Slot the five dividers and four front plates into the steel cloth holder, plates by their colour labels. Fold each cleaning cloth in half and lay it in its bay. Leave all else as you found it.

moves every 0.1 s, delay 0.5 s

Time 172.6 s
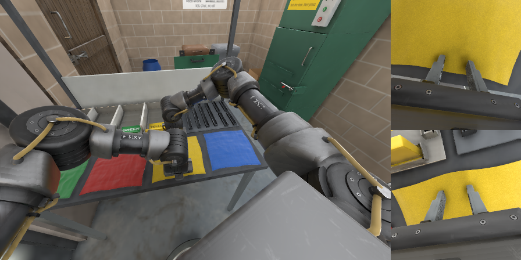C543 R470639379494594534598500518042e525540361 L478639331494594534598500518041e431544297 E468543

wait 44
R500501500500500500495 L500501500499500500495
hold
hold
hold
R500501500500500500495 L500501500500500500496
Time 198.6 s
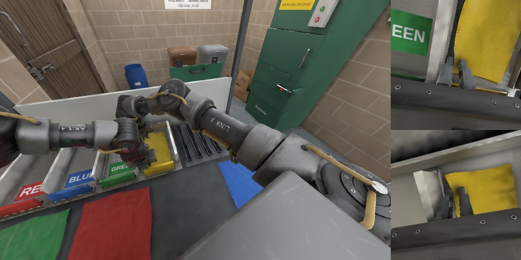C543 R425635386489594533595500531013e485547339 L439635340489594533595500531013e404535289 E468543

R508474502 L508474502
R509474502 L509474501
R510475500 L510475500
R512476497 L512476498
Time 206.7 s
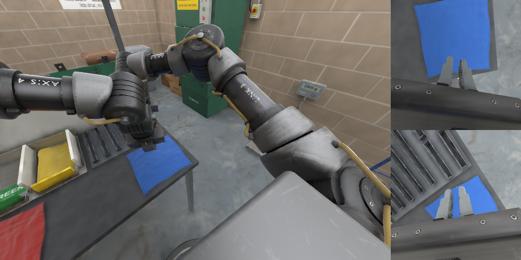C543 R439601383490594532595500531013e504520346 L453601336489594533595500531013e414511285 E468543

hold
hold
R499502498500499500537 L501502499500499500537
R498505496500498500500 L502505498500498500500
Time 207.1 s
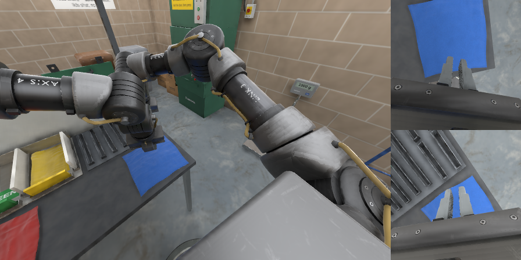C543 R439601382489594532595500531013e503520346 L453601336489594533595500531013e414511284 E468543

R497509494500496500500 L503509497500496500500
R496512493500495500500 L504512496500495500500
R495516491500493500500 L505516495500493500500
R493519488500492500500 L506519493500492500500
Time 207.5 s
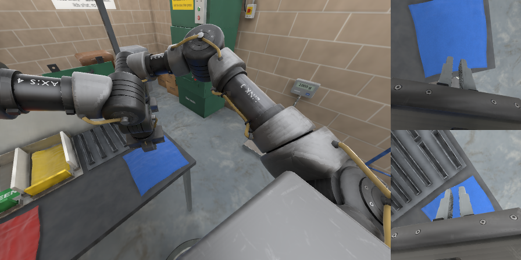C543 R439601382489594532595500531013e503520346 L453601336489594533595500531013e414511284 E468543

R493520487500491500500 L507521493500491500500
R493521486500491500500 L507521494500491500500
R493520486500491500500 L507521494500491500500
R494521486500491500500 L507520494500491500500
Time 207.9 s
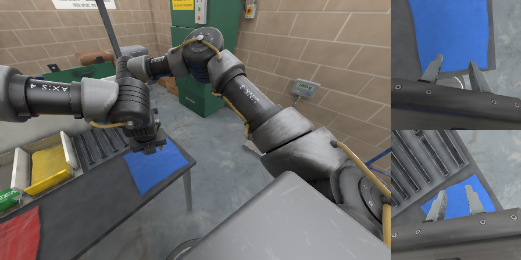C543 R437605380487594532593500537050e503522347 L455605335487594532593500537050e416514287 E468543

R493521486500490501500 L507521494500490500500
R494522487500491501500 L506521495500491500500
R495524489500493500500 L504524496500493500500
R497524493500495500500 L503524497500496500500
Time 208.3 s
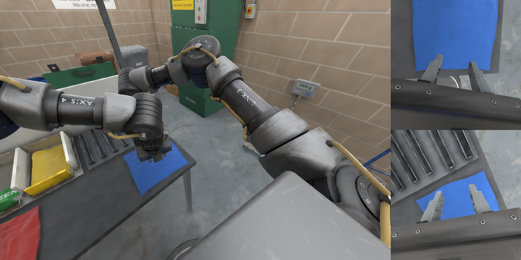C543 R434614374483594530587500549050e502527348 L458614332483594530587500549050e421521290 E468543

R498523496 L501523498500498500500
R499519499 L501520499
R500514499 L500515500
R501510499 L500510500
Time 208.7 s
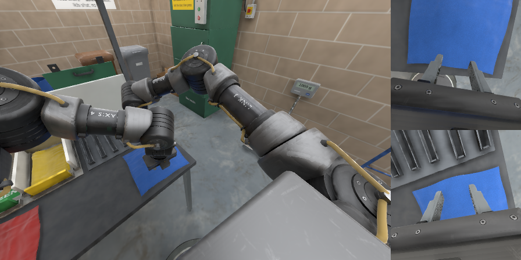C543 R431623369479594528580500560050e501533349 L460623330480594528580500560050e426528293 E468543

R500505500
hold
hold
hold
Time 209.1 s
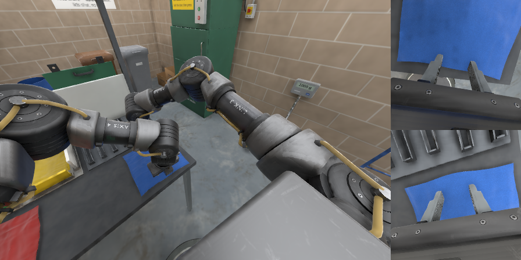C543 R431632367478594527578500563050e500539349 L461633329479594527578500562050e428535295 E468543

R500503500 L500503500e502499500
R500506500 L500507500
R501508499 L500508500
R501508499 L500508500
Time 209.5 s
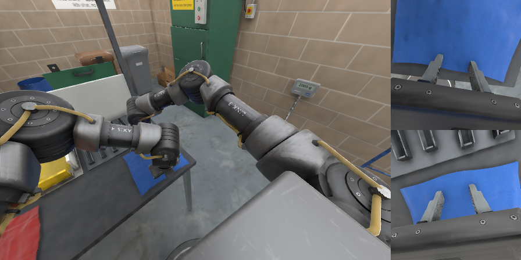C543 R431634367478594527578500563050e500540349 L461634330479594527578500562050e428536295 E468543

R500508500e496502498 L500507500
R500506500e496501498 L500507500
R500503500e497502499
L500502499
hold
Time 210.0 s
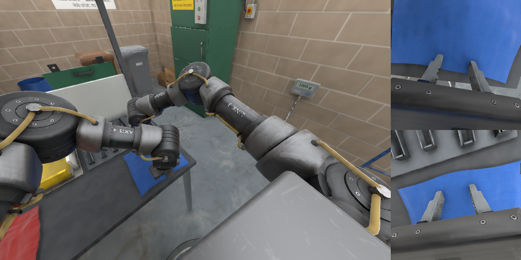C543 R431637367478594527578500563050e499542350 L461637330479594527578500562050e429538295 E468543

R500501500
R500501500500500499495 L500501499499500500495
hold
hold
